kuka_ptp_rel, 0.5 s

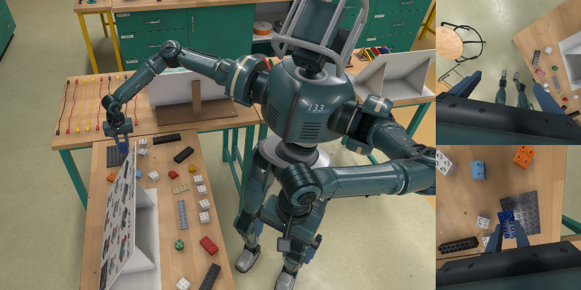R joints 48 94 -75 77 -79 65 -66, 301 -640 74, 0 2 -100, 73 -69 -2, 25. L joints 116 27 -101 73 -68 98 -135, 530 160 371, 0 0 -100, 0 -100 0, 110. Torso joints 490. Base. Camera 935 243 1044, -61 -39 -69, -55 84 1

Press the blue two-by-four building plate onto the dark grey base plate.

R: PTP_REL {A1 -0.24, A2 -9.55, A3 1.03, A4 -17.28, A5 1.16, A6 1.02, A7 -8.87}
R: GRIP(0.0)
L: PTP_REL {A1 0.02, A2 0.04, A3 0.01, A4 0.08, A5 0.00, A6 -0.01, A7 0.03}
